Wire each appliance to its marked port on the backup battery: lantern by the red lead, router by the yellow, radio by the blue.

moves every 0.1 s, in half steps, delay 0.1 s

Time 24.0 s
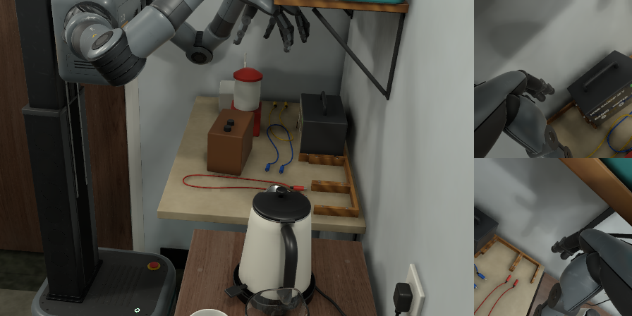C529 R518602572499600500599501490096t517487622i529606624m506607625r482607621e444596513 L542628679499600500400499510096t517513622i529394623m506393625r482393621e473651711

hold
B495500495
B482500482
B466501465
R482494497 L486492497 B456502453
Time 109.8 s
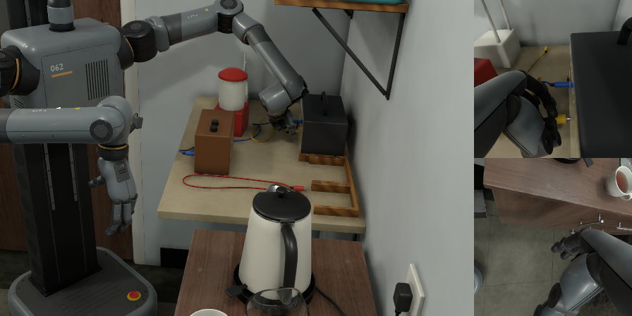C529 R436679506448581527560557444096t517487622i529606624m506607624r482607621e357627498 L550694645549586514533496406000t517465606i525445607m506456571r487460564e496613678

Lt500507501i501490501r500500502
L498500502498500500500i500497500
L494502502496500502500
L490504501492500501500i500501500
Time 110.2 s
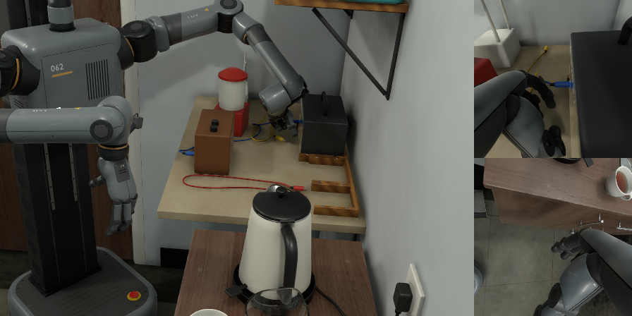C529 R436679506448581527560557444096t517487622i529606624m506607624r482607621e357627498 L550694645549586513533496406014t517474608i526432609m506456575r487460567e496613679

L486506503490500501500
L484508503490498501500
L488508503490498501500
L492508501
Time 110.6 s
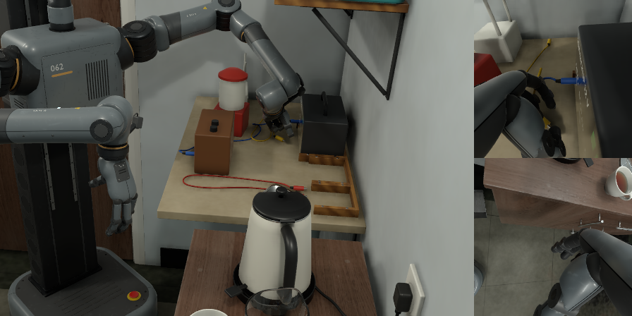C529 R436679506448581527560557444096t517487622i529606624m506607624r482607621e357627498 L547696645548587507534489406014t517475608i526433609m506456575r487460567e494612682

L496504502498500500500
hold
hold
L485498511496516506500t500498499i500502500
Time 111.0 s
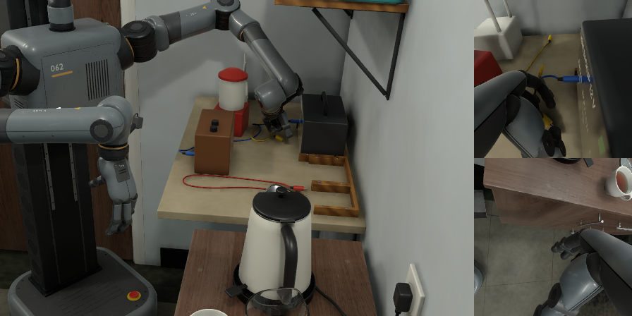C529 R436679506448581527560557444096t517487622i529606624m506607624r482607621e357627498 L546697646548587505534487407014t517475608i526433609m506456575r487460567e493612683

L472496522493532514500t501497499i500503499m500500499
L468494526493536516500t500498500i500501500m500500499
L472496522493536516500t501496499i500503499r500500499
L472498520495536516500t500500501i500499501m500500501r500500501
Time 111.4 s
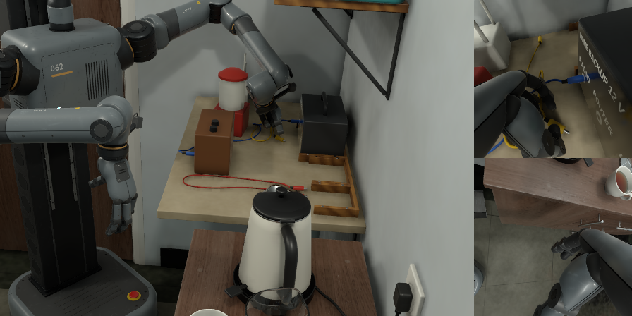C529 R435678506448581527560557444096t517487622i529606624m506607624r482607621e357627498 L541696649540591491514485402011t517473607i526435608m506456574r487460567e486609692

L475498518495532514500t500501500m500500501r500500501
L483498511497518508500r500500501
L494498504
Lr500500499
